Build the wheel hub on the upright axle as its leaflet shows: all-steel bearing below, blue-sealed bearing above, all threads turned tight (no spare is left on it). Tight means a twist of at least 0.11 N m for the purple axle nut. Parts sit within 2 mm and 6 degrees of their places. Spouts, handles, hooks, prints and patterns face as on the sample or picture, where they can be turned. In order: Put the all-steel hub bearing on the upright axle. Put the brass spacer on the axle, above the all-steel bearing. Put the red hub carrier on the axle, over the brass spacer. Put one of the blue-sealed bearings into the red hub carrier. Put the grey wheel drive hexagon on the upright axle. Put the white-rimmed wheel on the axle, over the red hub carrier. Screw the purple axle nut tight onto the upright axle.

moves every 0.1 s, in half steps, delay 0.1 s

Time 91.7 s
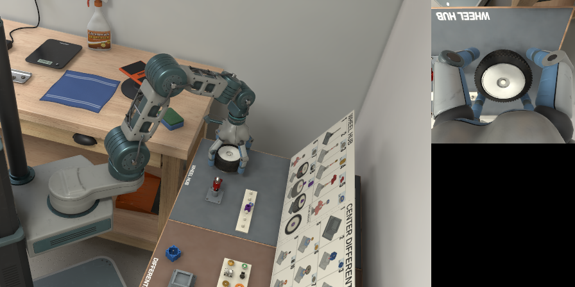C539 R543771568500600500585500552123t500430658i570500658m500571658r429500657e485677538

Rt500505500i495500500m500496500r505500500
Rt500505500i495500500m500496500r505500500
Rt500505500i495500500m500496500r505500500
Rt500505500i495500500m500496500r505500500
Rt500505500i495500500m500496500r505500500
Rt500499500i501500500m500495500r501500500
Rt500501500i499500500m500499500r502500500
Rt500511499i483500499m500484499r517500499
Rt500522497i467500495m500469496r532500495
Rt500529495i456500491m500457492r543500491
hold
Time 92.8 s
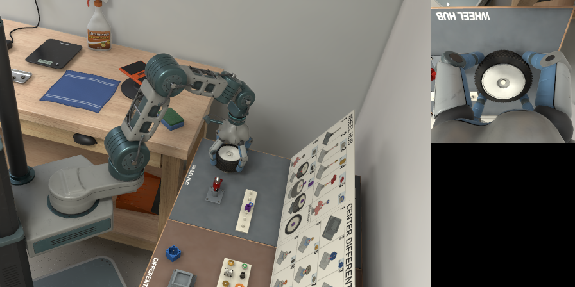C539 R543771568500600500585500552106t500438657i563500657m500564658r438500657e485677538

hold
R500484500
R500464500
R500442500
R498430496
R495428482
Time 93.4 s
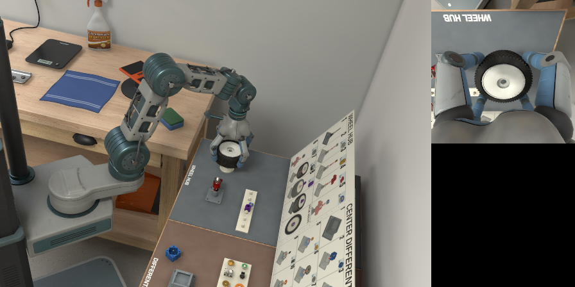C539 R543762568500600500585500552106t500438657i563500657m500563658r438500657e482675537

R490438463
R481464435
R472490411
R469502398
R469502400
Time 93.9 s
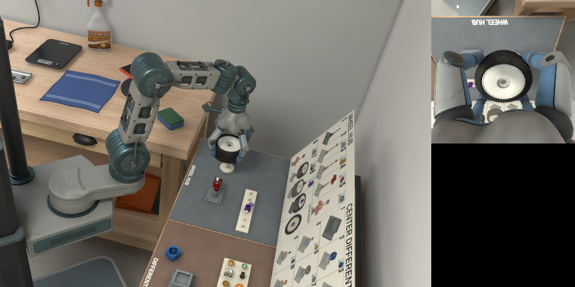C539 R539753553500600500585500552106t500438657i563500657m500563658r438500657e472672526

R472502413
R478502425
R485500445
R490500463
R495500484
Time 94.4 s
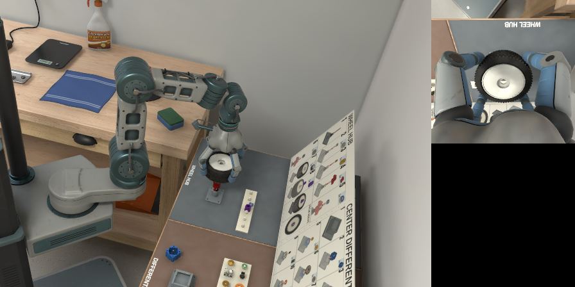C539 R533753533500600501585500552106t500438657i563500657m500563658r438500657e464671518

hold
hold
hold
R500514500
R500530500
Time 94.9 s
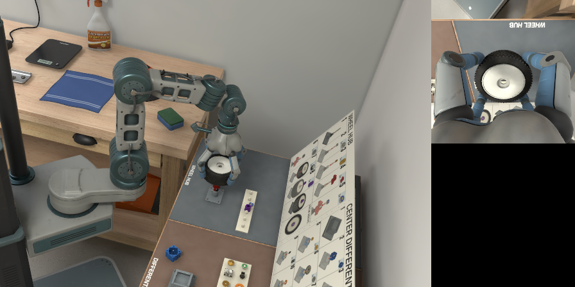C539 R532753532500600500585500552106t500438657i563500657m500563658r438500657e464671518

R500544500
R498550500
R500544500
R500532500
R500520500
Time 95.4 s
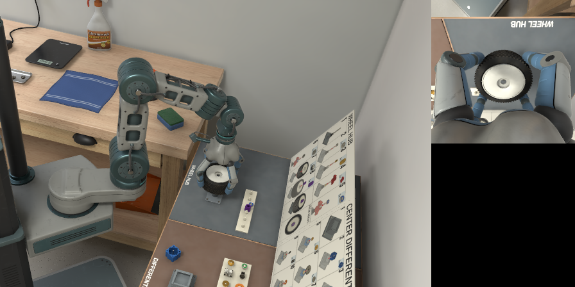C539 R532765532499600500585501552106t500438657i563500657m500563658r438500657e468671518

R500512500
R500508500
R500506500
R500506500
R500506500
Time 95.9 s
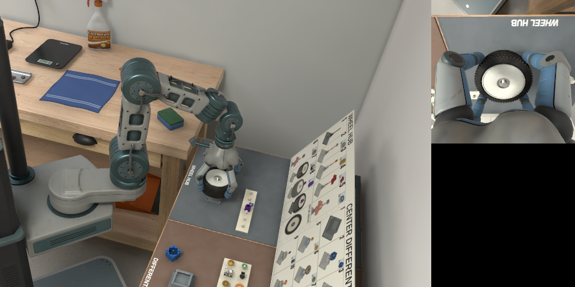C539 R532768532500600500585500552106t500438657i563500657m500563658r438500657e469671519

R500508500
R500510500
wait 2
R500506500t500533494i450499486m501451487r550499486
Rt500526496i460500492m501461492r540500492
R500504500t500509499i486500499m500486499r514500499
R500502500t500499500i501500500m500501500r499500500
R500500500t500497500i503500500m500503500r497500500
Rt500495500i505500500m500505500r495500500
Rt500490500i509500500m500509500r491500500
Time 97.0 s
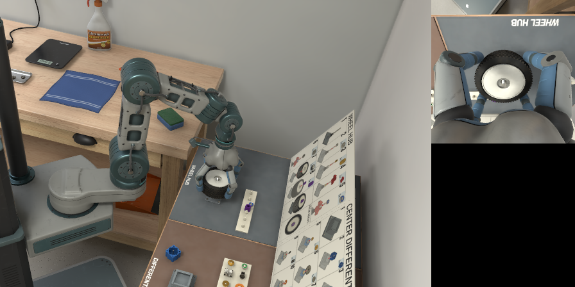C539 R532768532500600500585500552112t500435657i566500657m500566657r435500657e469671519

hold
Rt500496500i504500500m500503500r496500500
hold
Rt500501501i499500500
Rt500500501i502500500m500500501r497500500
Rt500494501i516500499m500506501r489500499
Rt500486501i532500493m500514501r465500493
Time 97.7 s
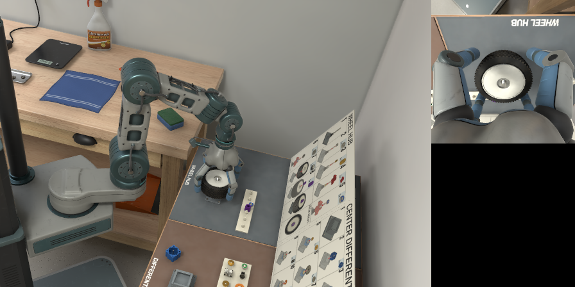C539 R532768532500600500585500552128t500426658i576500657m500574658r425500657e469671519

Rt500485501i543500485m500518500r454500484
Rt500485499i538500482m500516499r464500485
Rm500509499
Rr490500492
hold
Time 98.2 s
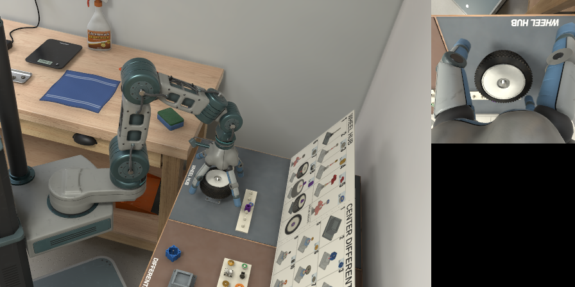C539 R532768532500600500585500552161t500407657i623500639m500593658r380500642e469671519

Ri501500499
R500492498t500512500m500488500r498500498
R500480498
R500466500t500512500m500489500
R500454500t500511500m500490499e482498489
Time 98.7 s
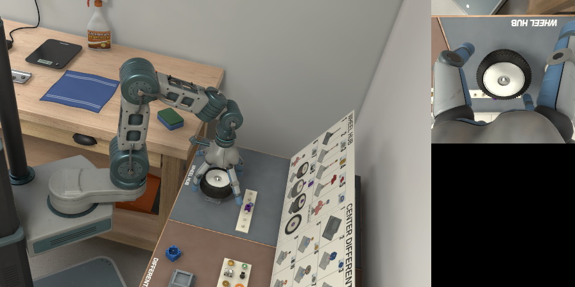C539 R532764532500600500585500552145t500419658i624500638m500582658r376500638e467671518

R506452498500502500500t500512500m500490500
R516462491500506500500t500511500m500489500
R529480485500510500500t500511500m500489500
R535494482500512500500t500512500m500489500
R539500480500512500500t500512500m500489500
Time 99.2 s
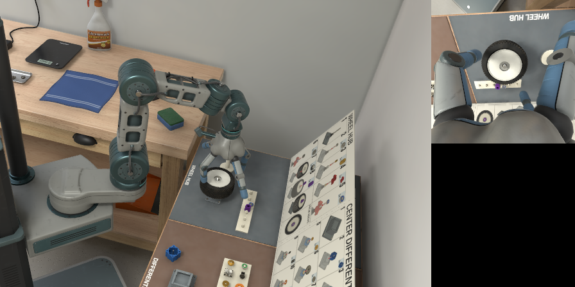C539 R537756529500600500588500547112t500436658i624500638m500567658r376500638e469671517

R539502482500512500500t500511500m500489500
R539504482500514500500t500512500m500489500
R539504480500514500500t500512498m500489500
R539502478500514498500t500512488m500488499
R537502480500514498500t500512479m500488492
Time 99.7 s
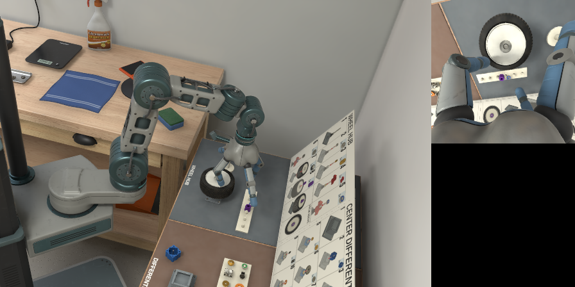C539 R548757524500600500593500536077t500455654i624500638m500551658r376500638e479673516

R537502480500512498500t500513474m500488483
R539502482500512500500t500511481m500488475
R537508482500512500500t500510489m500488476
R533518484500512500500t500508497m500489484
R525528487500508498500m500489492
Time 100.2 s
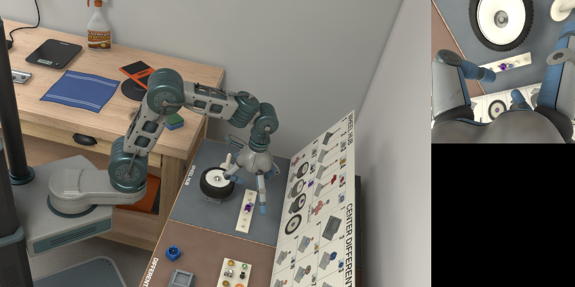C539 R557759519499600500597501525040t500473628i624500638m500532630r376500638e488676515

R512536493500504498500t500502499m500499499r501500501
R504542498t500507495i497500502m500492493r505500504
R500542500t500502498i499500500m500496497r501500501
R500542500t500505497i497500503m500490494r505500504
R500542500t500497502i502500498m500500502r497500498
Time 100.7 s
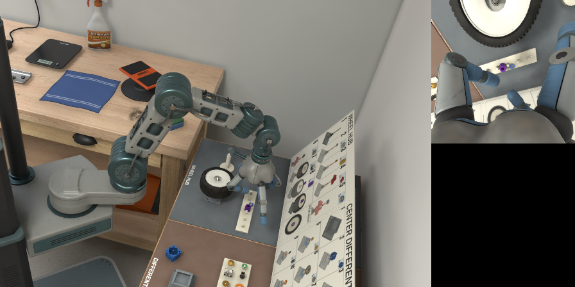C539 R559769518500600500597500523026t500479625i622500640m500523624r378500640e492677515

R500542500m500501503
R500544500
R500538500m500502502
R498530500
R500518500
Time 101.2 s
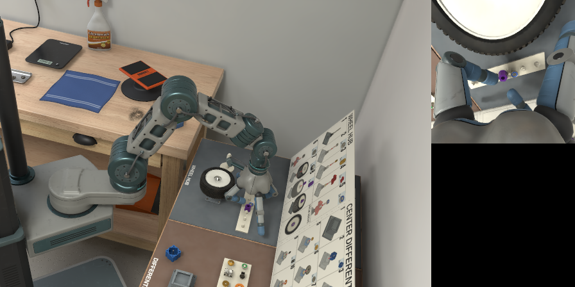C539 R559780518500600500597500523029t500476627i624500638m500524627r376500638e496679515

R500508500
hold
hold
R500510500498494500500
R500522500498490500500
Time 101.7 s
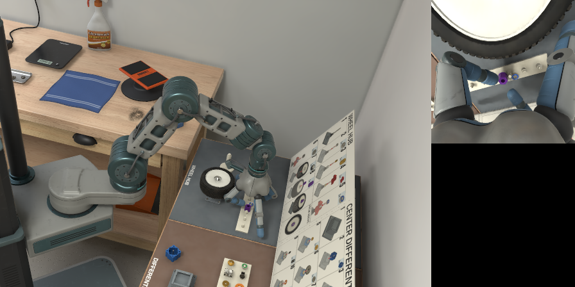C539 R559781518500600500597500525030t500476627i624500638m500524627r376500638e497680515

R500526500500492500500
R500522500
R500512500
R500504500
hold
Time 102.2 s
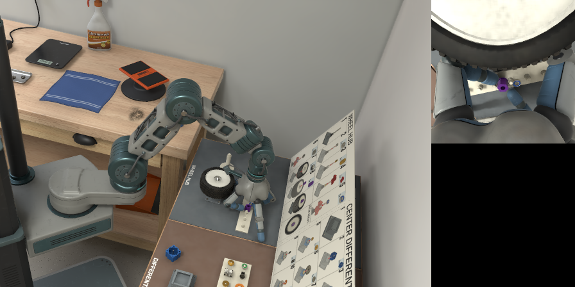C539 R559786518500600500596500528030t500476627i624500638m500524627r376500638e499681515

Rt500505500m500495500
hold
Rt500505500m500495500
Rt500505500m500495500
Rt500505500m500495500
Rt500505500m500495500
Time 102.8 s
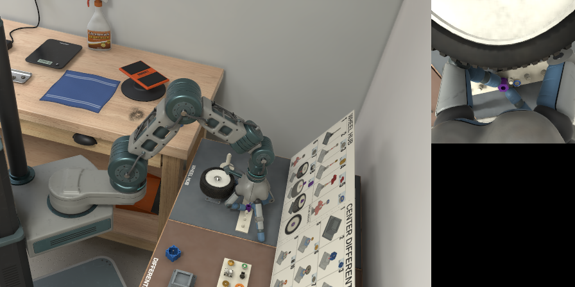C539 R559786518500600500596500528015t500483627i624500638m500518628r376500638e499681515

Rt500500499m500499499
Rt500502497i497500502m500496495r503500502
Rt500504495i494500505m500492492r506500506
Rt500505495i493500506m500491492r507500506
Rt500505496i493500505m500492494r507500505
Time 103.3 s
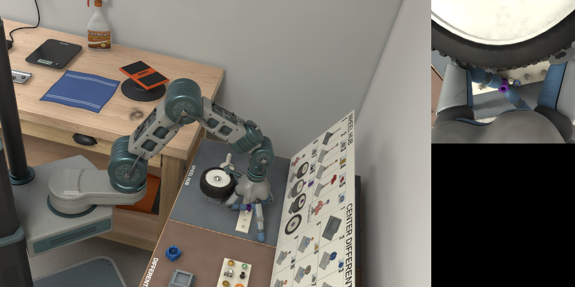C539 R559786518500600500596500528012t500485626i621500641m500516626r379500641e499681515

Ri493500505r507500505
Ri493500505r507500505
Ri493500505r507500505
hold
R500500500
R500490500
R500474500i493500505r507500505
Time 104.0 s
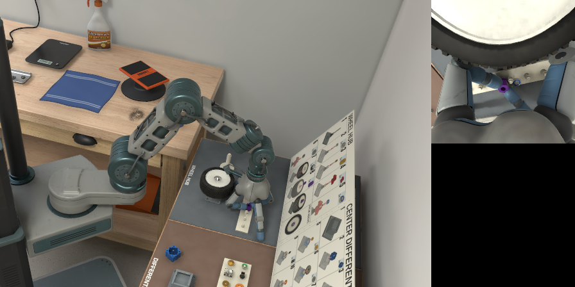C539 R559785518500600500596500528012t500485626i617500644m500515626r383500644e498681515

R498454500i493500505r507500505
R498434500i493500505r507500505
R500414500i493500504r507500504
R500400502500496500500i493500504r507500504
R490410506500474502500i492500504r508500504
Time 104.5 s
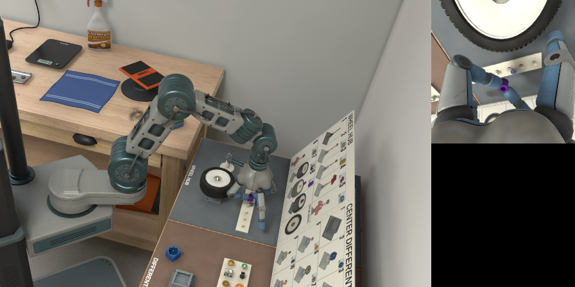C539 R559769518501600500596499528012t500485626i606500651m500515626r394500651e491677515

R479430511500448502500
R469462517500420502500i495500503r505500503
R461486520500402500500
R459500522500396500500
R459500522500396500500
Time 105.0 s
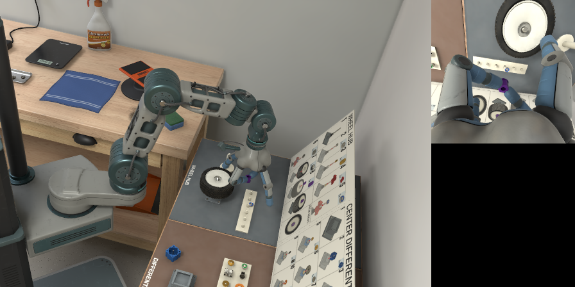C539 R552756522501600500561500579012t500485626i599500655m500515626r401500655e481673513

R459500522500394502500
R459500522500394502500
R459500522500394500500
R457500522500396500500
R457500520500396500500
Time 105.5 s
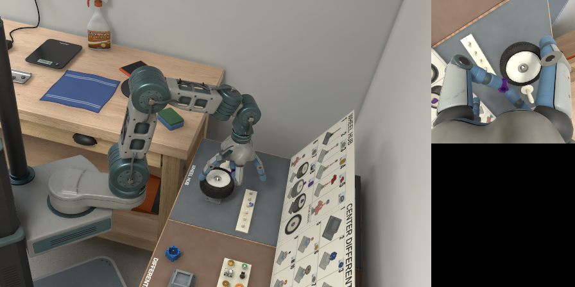C539 R541757528500600500470500595012t500485626i598500655m500515626r402500655e473671510

R461502520500396500500
R469508517500406502500
R477514511500420502500
R488516507500440500500
R494514504500460500500
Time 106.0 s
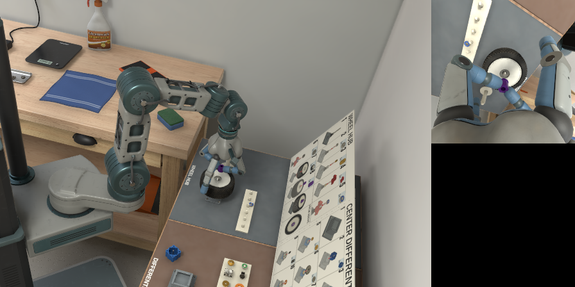C539 R533759532500600500409500542012t500485626i598500655m500515626r402500656e469671506

R498508500500480500500
hold
hold
hold
hold
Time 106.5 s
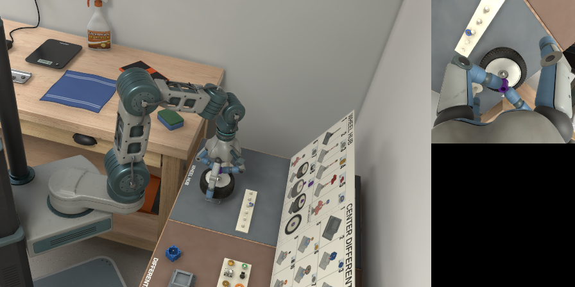C539 R532760532500600500404500530012t500485626i598500655m500515626r402500656e469671506

R500514500
R500526500
R500530500
R500524500
R500514500500502500500
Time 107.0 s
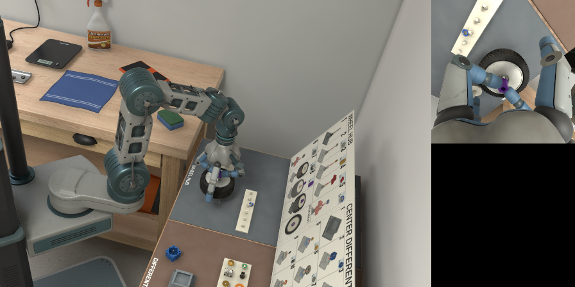C539 R532765532500600500405500530012t500485626i598500655m500515626r402500656e471671507

R500508500500506500500
R500504498500514500500
R500504498500526500500
R500502500500544500500
R500502500500560500500
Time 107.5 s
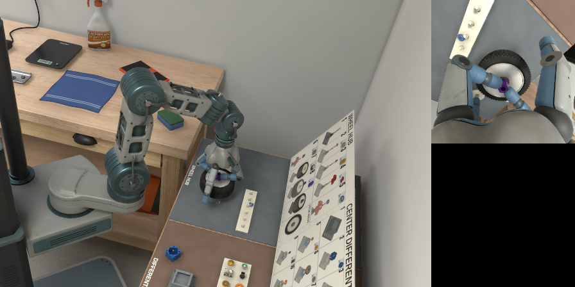C539 R532767532500600500412500548012t500485626i598500655m500515626r402500656e472671508

R500500500500582500500
R500500500500600500500
R500500498500610500500
R498498498500610500500
R498498500500610500500
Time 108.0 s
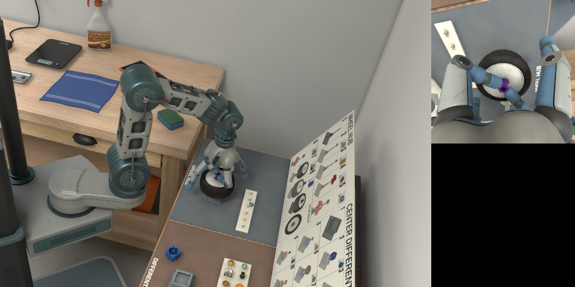C539 R532767532500600500481500598012t500485626i598500655m500516626r402500656e470671512

R498500500500610500500
R498500500500610500500
R498500500500610500500
R498500500500610500500
R500498500500610500500
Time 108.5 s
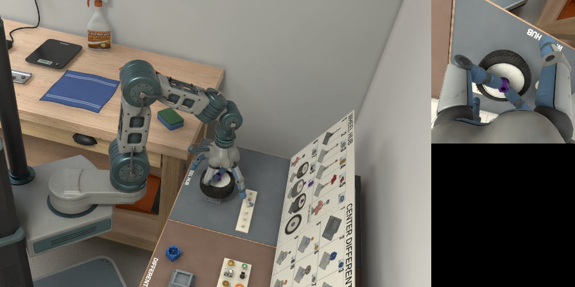C539 R532767532500600500572500569012t500485626i598500655m500516626r402500656e469671517

R500498500500610500500
R500500500500610500500
R500500500500610500500
R500498500500610500500
R500498500500610498500
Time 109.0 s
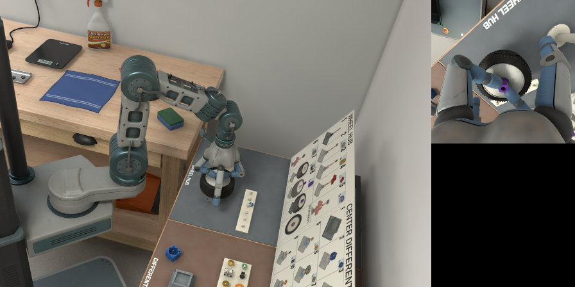C539 R532767532499600500597500476012t500485626i598500655m500516626r402500656e468671523

R500500500500610498500
R500500500500610500500
R502500500500610500500
R502500500500610500500
R502498500500610500500
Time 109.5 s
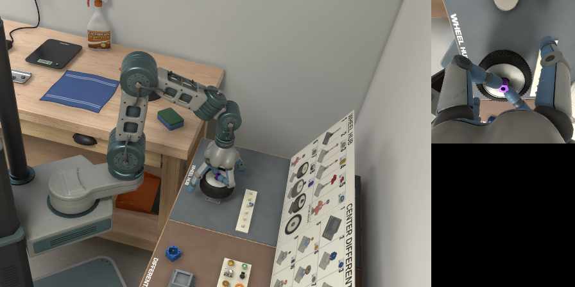C539 R532767533500600500532500405012t500485626i598500655m500516626r402500656e467671528

R502498500500610500500
R502500500500610498500
R502500500500610498500
R502498498500606500500
R500500498500590502500
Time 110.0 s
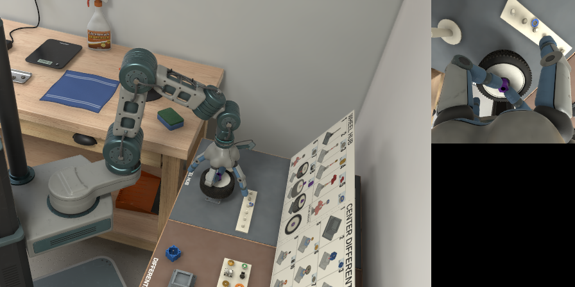C539 R532767533500600500438500421012t500485626i598500655m500516626r402500656e467672533

R500500500500566500500
R500498500500536500500
hold
hold
hold
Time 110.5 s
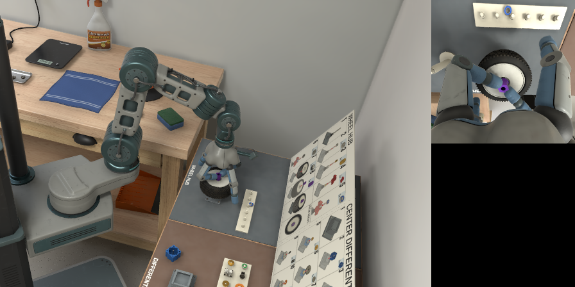C539 R532767533500600500417500444012t500485626i598500655m500516626r402500656e467672534

R500496498500496500500t500503499m500496497
R500494498500484500500t500500499m500500499
R500494500500446500500t500498500m500502500
R500496500500410500500t500496499m500504499e499498480
R500498500500392500500
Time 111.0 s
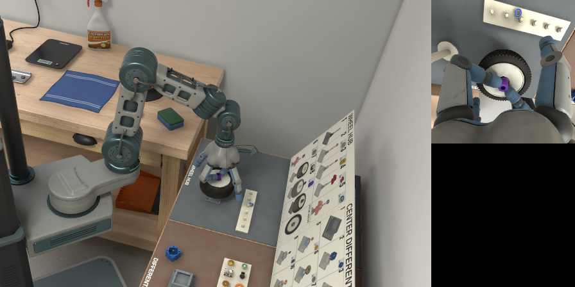C539 R532766533500600500442500419017t500483627i598500655m500518627r402500656e467671532

R500500498500388500500
R500500500500388500500t500499500i503500498r497500498
R498500500500388502500
R498500500500388502500t500499501i513500493m500501501r487500492
R500500500500388500500i514500491r482500489
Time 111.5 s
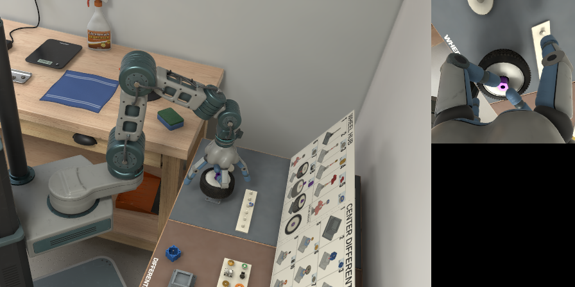C539 R532766532500600500539500408021t500480626i603500653m500520626r398500653e467671527

R500500500500388500500t500499501i518500488r483500489
R500500500500390500500i513500490r489500492
R500500500500390502500r492500493
R500500500500388502500i506500495r494500495
R500500500500388500500
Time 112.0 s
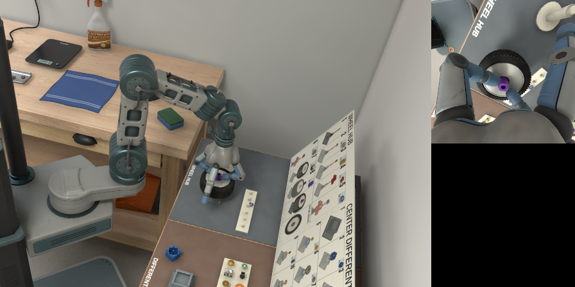C539 R532766532500600500599500484023t500479627i621500640m500521627r379500640e468671522

R500500500500390500500i503500498
R500500500500390500500r499500499
R500500500500388500500
R500500500500388500500
R500500500500390500500
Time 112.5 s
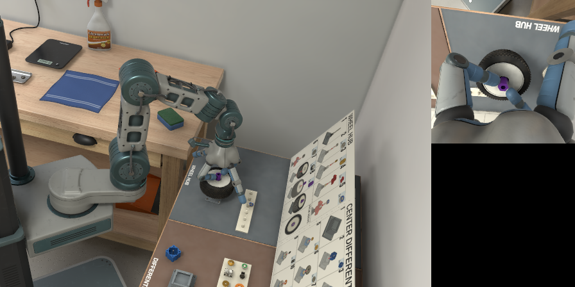C539 R532766532500600500565500576023t500479627i624500638m500521627r376500638e468671516

R500500500500390502500
R500500500500388502500
R500500500500388500500
R500500500500390498500
R500500500500390500500
